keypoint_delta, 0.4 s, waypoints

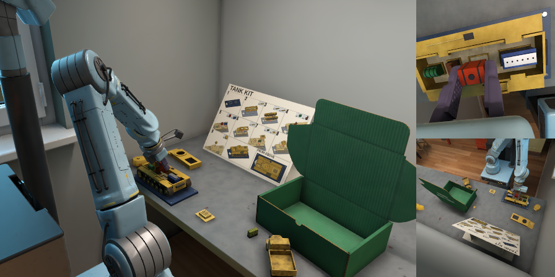R -137 578 1050, 31 91 29, 68 0 -73, 27. Camera 663, 1 41 91, 100 -1 0

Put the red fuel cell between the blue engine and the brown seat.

R500512500503500497497500503
